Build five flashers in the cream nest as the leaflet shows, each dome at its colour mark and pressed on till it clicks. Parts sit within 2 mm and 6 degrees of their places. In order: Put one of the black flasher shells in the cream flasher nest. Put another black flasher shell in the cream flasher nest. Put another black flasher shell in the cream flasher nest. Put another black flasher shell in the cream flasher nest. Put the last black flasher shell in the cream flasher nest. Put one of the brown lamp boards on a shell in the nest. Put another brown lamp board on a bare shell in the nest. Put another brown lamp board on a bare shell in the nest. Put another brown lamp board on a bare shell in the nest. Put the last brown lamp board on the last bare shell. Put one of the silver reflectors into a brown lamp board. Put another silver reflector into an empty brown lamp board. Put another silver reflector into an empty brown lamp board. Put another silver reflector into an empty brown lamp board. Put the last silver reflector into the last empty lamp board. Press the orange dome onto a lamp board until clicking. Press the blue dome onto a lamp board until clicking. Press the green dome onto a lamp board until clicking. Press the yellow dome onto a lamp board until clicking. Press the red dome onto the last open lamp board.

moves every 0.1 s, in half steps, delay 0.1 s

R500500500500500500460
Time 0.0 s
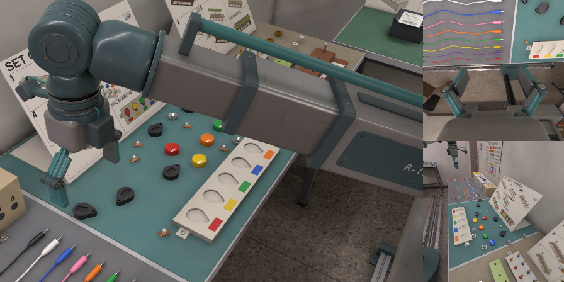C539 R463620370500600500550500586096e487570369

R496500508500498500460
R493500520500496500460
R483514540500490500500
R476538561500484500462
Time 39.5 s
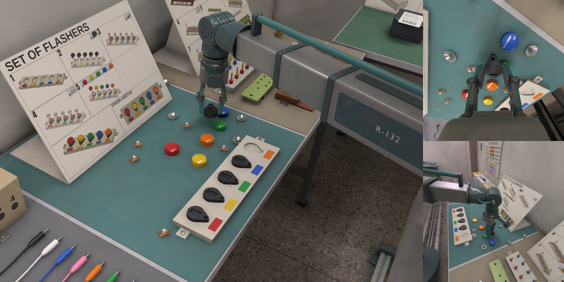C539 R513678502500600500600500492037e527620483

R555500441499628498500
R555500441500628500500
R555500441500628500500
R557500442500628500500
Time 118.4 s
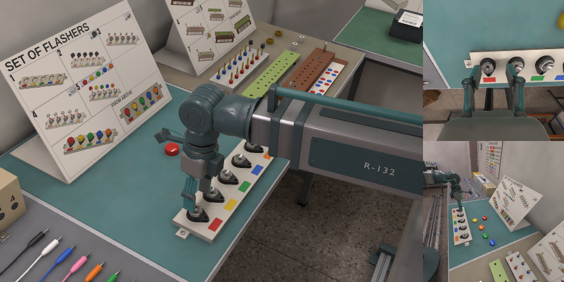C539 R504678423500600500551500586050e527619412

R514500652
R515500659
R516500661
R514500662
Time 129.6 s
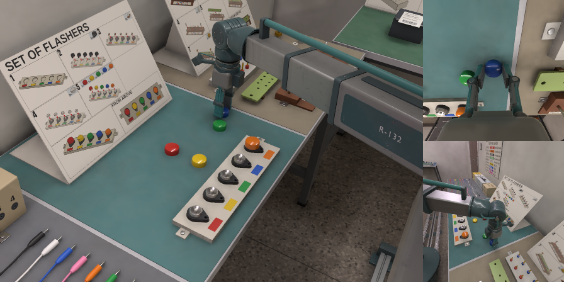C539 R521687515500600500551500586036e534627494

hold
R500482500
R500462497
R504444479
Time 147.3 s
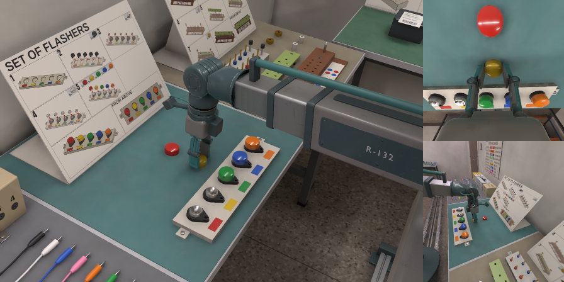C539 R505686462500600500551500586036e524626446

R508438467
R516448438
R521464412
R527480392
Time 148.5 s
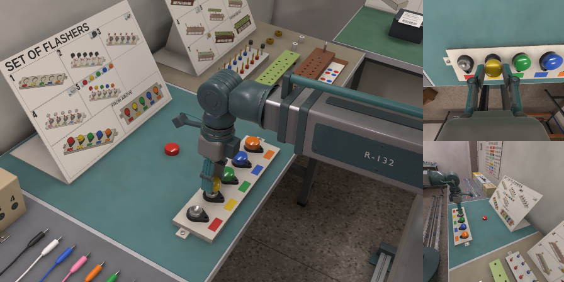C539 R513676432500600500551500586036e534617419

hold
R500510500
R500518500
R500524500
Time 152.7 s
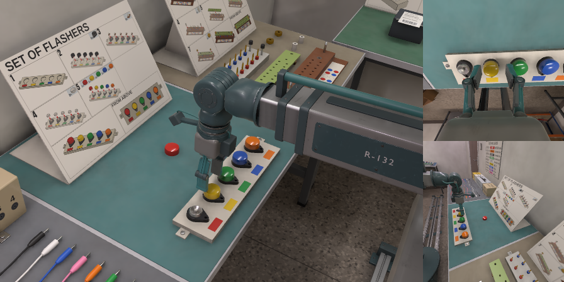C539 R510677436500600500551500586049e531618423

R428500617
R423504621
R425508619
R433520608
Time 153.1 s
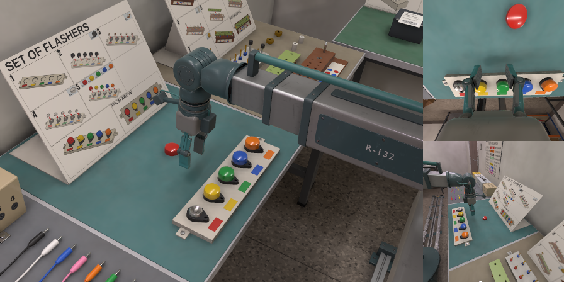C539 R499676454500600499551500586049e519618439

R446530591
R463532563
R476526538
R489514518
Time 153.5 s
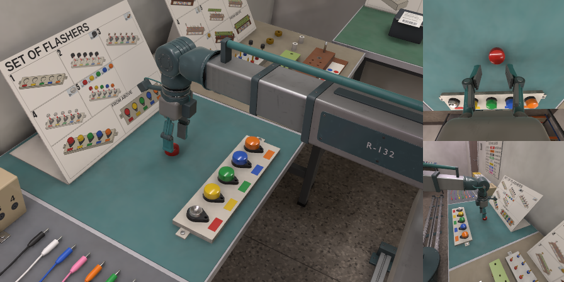C539 R489680469500600499551500586049e508621454

hold
hold
hold
R500510500
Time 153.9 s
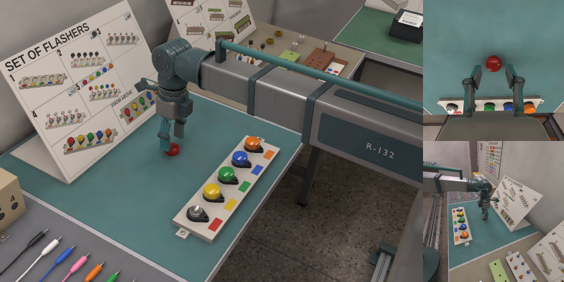C539 R488682472500600500551500586049e507623456

R500518500
R500524500
R500524500
R500520500
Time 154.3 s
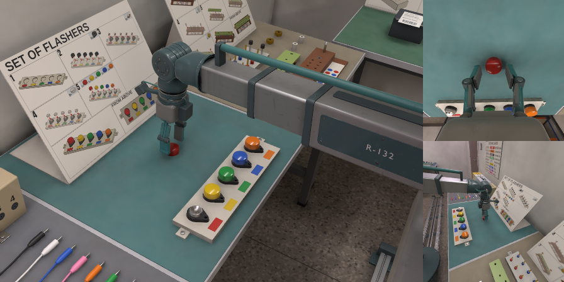C539 R488685472500600500551500586049e507624456

R500514500
hold
hold
hold
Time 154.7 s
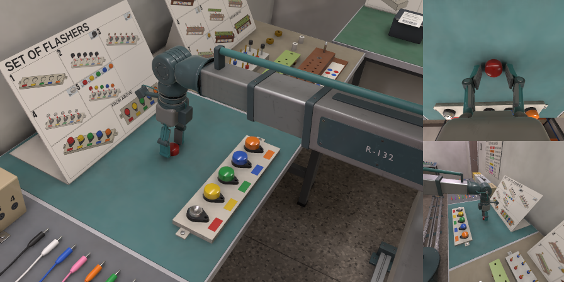C539 R488687472500600500551500586049e507627456

R500500500500500500477
hold
hold
hold
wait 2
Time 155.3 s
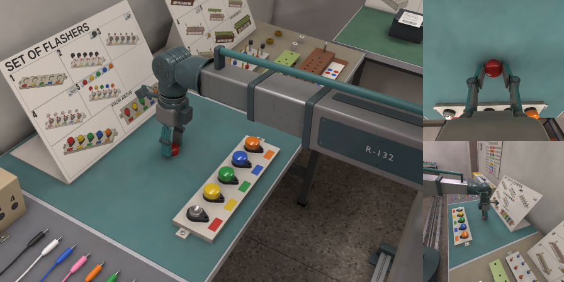C539 R488687472500600500551500586037e507627456

hold
hold
hold
hold
R500482500
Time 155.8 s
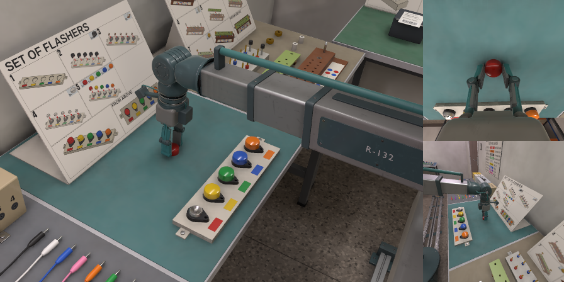C539 R488687472500600500551500586036e507627456

R500464497
R506444481
R514438455
R526446415
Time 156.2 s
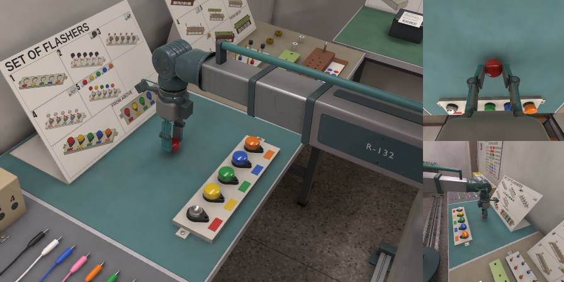C539 R488681470500600500551500586036e507623456

R535462381
R543480355
R548492341
R549498335
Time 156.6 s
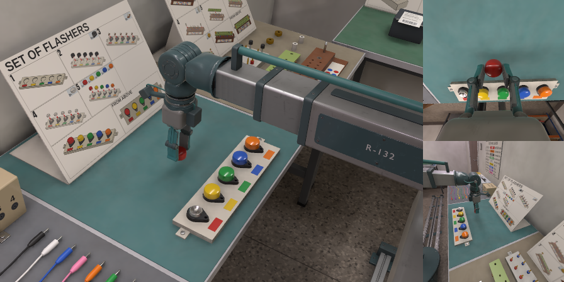C539 R494675452500600500551500586036e513617440

R549500335
R545502354
R537506380
R526510415
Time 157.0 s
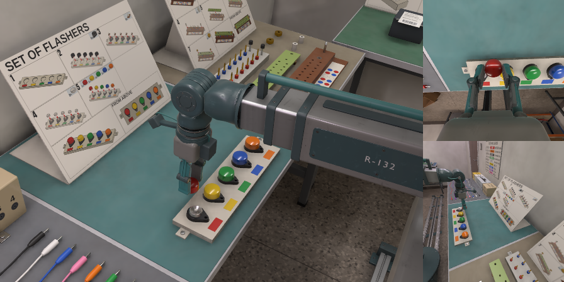C539 R501675426500600501551499586036e522616417

R515512446
R507510472
hold
hold
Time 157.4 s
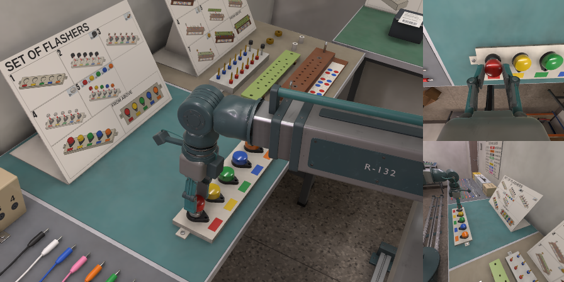C539 R504677417500600500551500586036e527617407

hold
R500510500
R500518500
R500524500
R500524500
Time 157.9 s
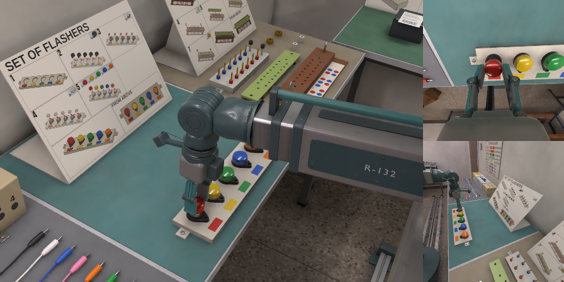C539 R504678417500600500551500586036e527619407

R500520500
R500518500
R500516500
R500518500
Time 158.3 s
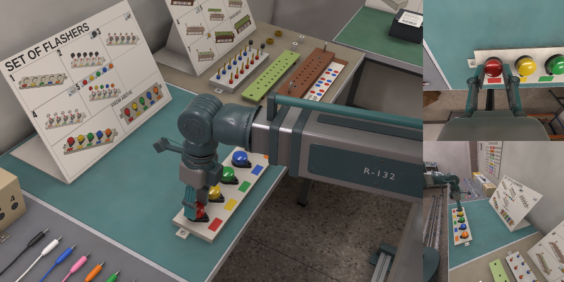C539 R504681417500600500551500586036e526621407

R500520500
R500524500
hold
hold
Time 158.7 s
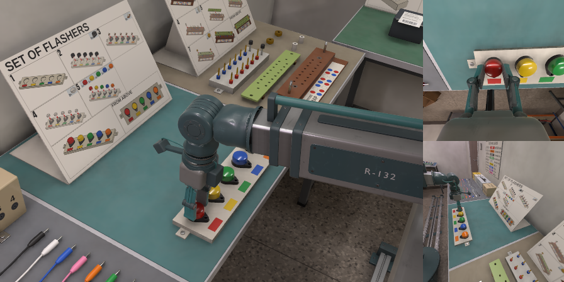C539 R504682417500600500551500586036e527622407

hold
hold
R500512500
R500504500
R500498500
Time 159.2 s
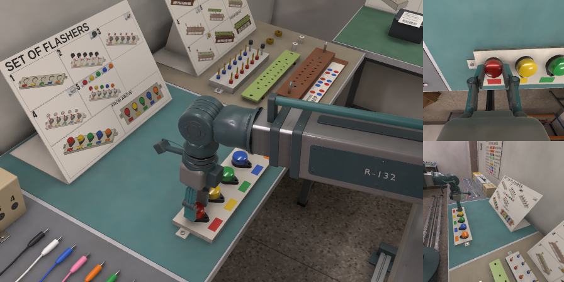C539 R504682417500600500551500586036e527622407

R500494500
hold
R500494500
hold
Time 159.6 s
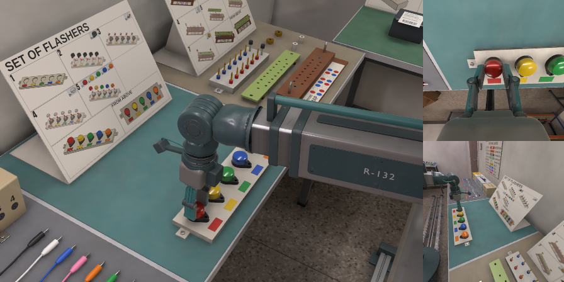C539 R504681417500600500551500586036e527621407

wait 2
R500502500
R500504500
R500506500
R500506500500500500513
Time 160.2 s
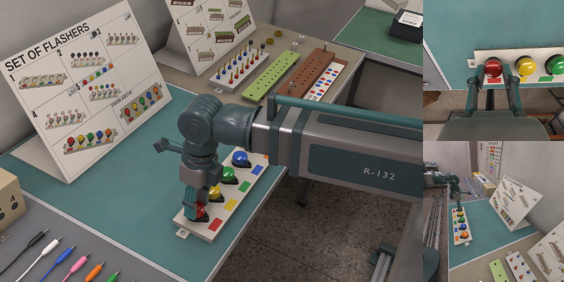C539 R504681417500600500551500586036e527621407

hold
hold
hold
hold
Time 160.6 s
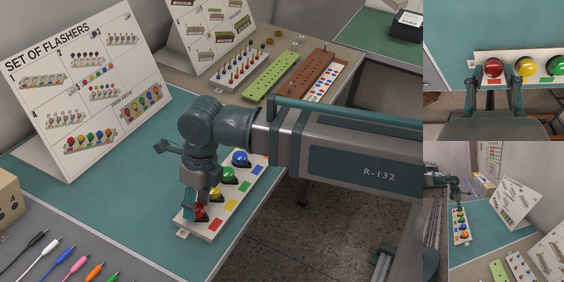C539 R504682417500600500551500586049e527622407

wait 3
R500486500
R500468500500500500540
R500442500500500500540
R500420500500500500540
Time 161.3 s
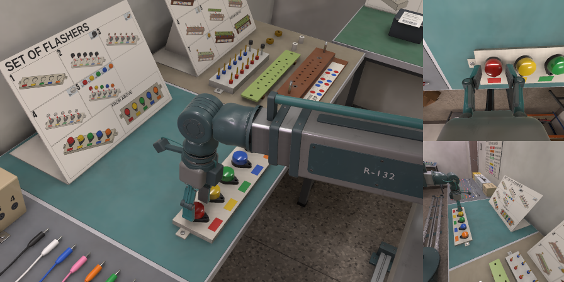C539 R504680417500600500551500586049e527620407

R500402500500500500540
R500396500500500500540
R500402500
R500418500
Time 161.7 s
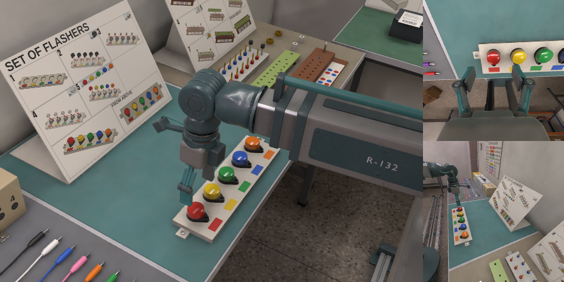C539 R504666417500600500551500586080e527609407

R500440500
R500462500
R500480500
hold
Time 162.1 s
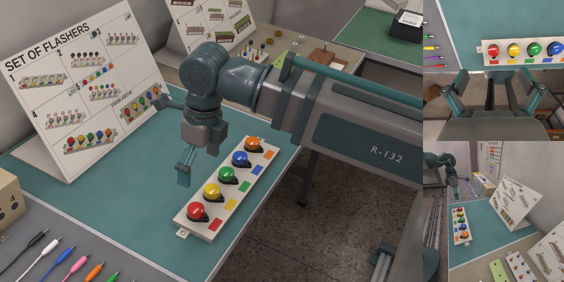C539 R504654417500600500551500586095e527600407

hold
hold
hold
hold
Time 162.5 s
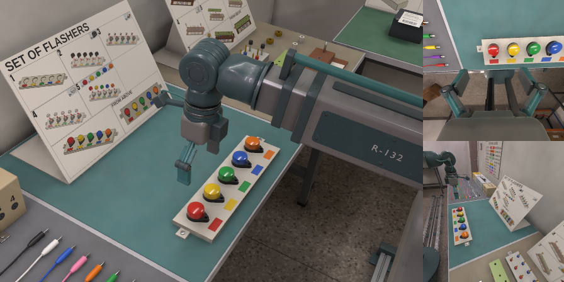C539 R504653417500600500551500586095e527599407

hold
hold
hold
hold
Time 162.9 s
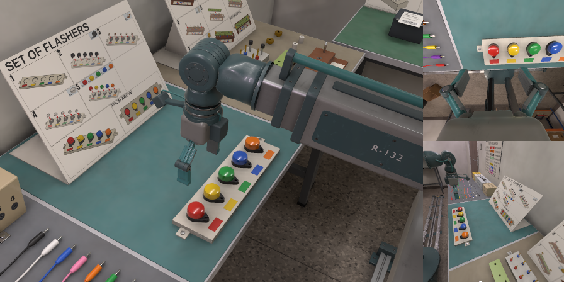C539 R504653417500600500551500586095e527599407

hold
hold
hold
hold
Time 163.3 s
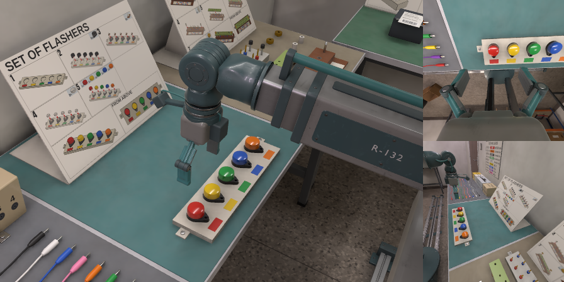C539 R504653417500600500551500586095e527599407

done
